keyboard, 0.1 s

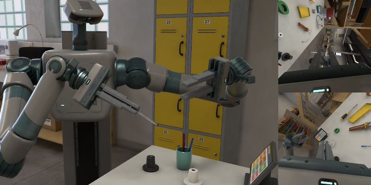R -13 211 806, 87 41 -28, -50 78 -39, 5. L 139 161 833, -78 16 -61, 1 -97 -26, 30. Camera 427, 0 20 98, 100 -1 0

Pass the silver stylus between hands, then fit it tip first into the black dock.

R> d4 f3 w5 k2 q2 j3 x5
